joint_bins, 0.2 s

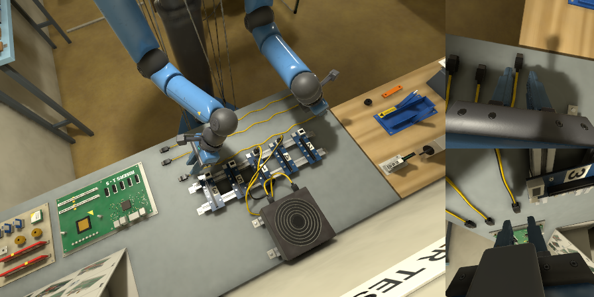R joints -20 10 88 -35 -107 -75, 478 -200 79, 3 -58 -82, 100 -2 5, 27. L joints -5 5 94 -32 -99 -90, 466 302 66, 1 53 -85, 100 0 1, 27. Torso joints 791. Base. Camera 762 -170 777, -39 11 -91, 41 91 -7

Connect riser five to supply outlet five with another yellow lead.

131 128 126 128 127 118 72 128 128 128 128 128 128 72 128 128 128 128
